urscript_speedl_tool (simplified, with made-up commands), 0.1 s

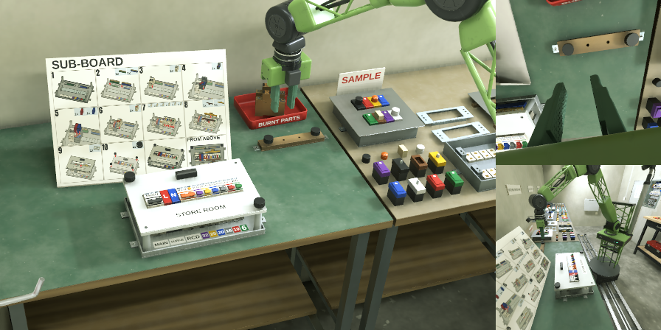R 138 1031 1562, 0 100 0, 90 0 43, 34. Base. Camera 1165, 3 61 79, 100 -5 0

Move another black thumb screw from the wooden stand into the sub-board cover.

speedl(in_tool([0.012, 0.228, 0.026, 0.02, 0.00, -0.75]), a=5)
rq_move(173)
set_base([0.000, 0.000, 0.00])
